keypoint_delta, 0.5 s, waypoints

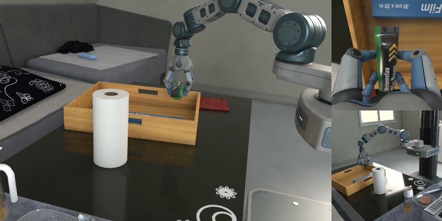R 84 390 1325, 0 100 0, -61 0 79, 71, tips 0 -45 157, 45 0 157, 0 45 157, -45 0 157. Camera 525, 3 35 94, 100 -7 0

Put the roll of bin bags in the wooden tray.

R501565500490500513506500488t500506499i490500498m500490497r509500498
